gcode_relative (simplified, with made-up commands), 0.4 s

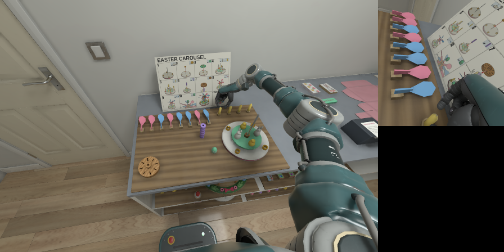R 658 -277 89, -16 12 -98, 61 79 0, 15, tips 15 26 124, 15 67 125, 7 43 74, -10 40 66, -22 39 60. Base. Camera 129 -16 620, 61 -9 -79, -15 -99 0

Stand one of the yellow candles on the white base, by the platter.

G91 G1 X1.7 Y2.1 Z-23.7 A0.0 B0.0 C0.0 S13.9
M100 (thumb) -1.0 -2.0 1.1
M100 (index) -1.1 3.3 1.1
